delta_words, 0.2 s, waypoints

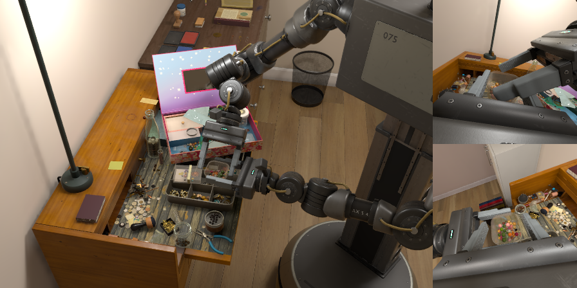R 2 878 837, -25 64 -73, -95 0 32, 76. L -2 891 841, -95 3 32, 32 0 95, 62. Camera 1848, 0 69 73, 100 0 0

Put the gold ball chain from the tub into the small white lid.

R left 1 up 25 tipaway 1 ccw 4 tipleft 1 L right 0 tipaway 0 close 5
